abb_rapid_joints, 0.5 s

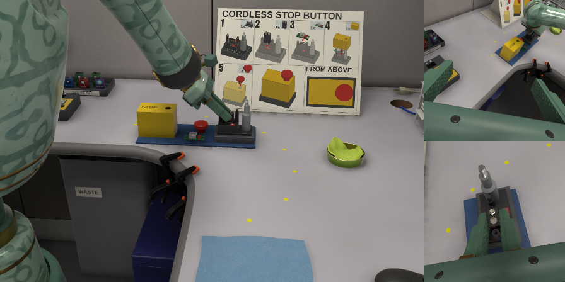R joints 30 22 -31 62 27 -116 -31, 458 -435 73, -4 -71 -70, -100 5 1, 16. L joints 12 43 -31 130 -139 55 -26, 392 88 285, 44 -75 -49, -85 -52 4, 110. Torso joints 417. Base. Camera -666 -450 625, 87 4 -49, 5 -100 0
T_ROB_R: MoveAbsJ [29.8,21.9,-31.5,62.5,27.4,-115.6,-30.7], vmax, fine, tool0;
T_ROB_R: g_MoveTo 15.7;
T_ROB_L: MoveAbsJ [11.8,43.4,-30.9,129.7,-138.7,54.6,-26.0], vmax, fine, tool0;
T_ROB_L: g_MoveTo 110.0;
Set_torso [416.6];
Set_base [0.0,0.0,0.0];

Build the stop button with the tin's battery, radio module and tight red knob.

T_ROB_R: MoveAbsJ [29.6,22.1,-31.4,62.7,27.7,-115.1,-30.9], vmax, fine, tool0;
T_ROB_R: g_MoveTo 35.5;
T_ROB_L: MoveAbsJ [11.8,43.4,-30.8,129.7,-138.7,54.6,-26.0], vmax, fine, tool0;
Set_base [0.1,-0.2,0.0];
